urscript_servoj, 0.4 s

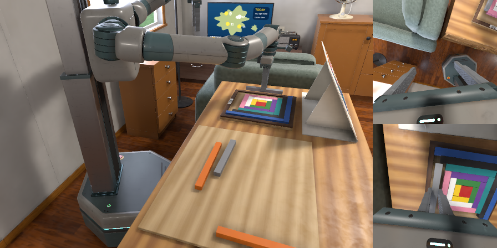R joints 83 7 -84 61 -99 91 80, 726 -5 62, 0 0 -100, -45 -89 0, 21. L joints 108 67 -78 125 112 -108 62, 433 361 293, 0 0 -100, 0 -100 0, 128. Torso joints 576. Base. Camera 276 -1203 595, 5 86 -51, 100 -7 -3
servoj([1.4445, 0.1211, -1.4579, 1.0671, -1.7288, 1.5929, 1.4004]) # right
rq_move(213) # right
servoj([1.8779, 1.1766, -1.3677, 2.1805, 1.9590, -1.8919, 1.0802]) # left
rq_move(0) # left
set_torso([0.576])
set_base([0.000, 0.000, 0.0000])

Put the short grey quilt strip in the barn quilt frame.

servoj([1.4080, 0.1169, -1.4744, 1.0452, -1.7518, 1.5523, 1.3847]) # right
rq_move(219) # right
set_base([0.000, 0.000, 0.0002])
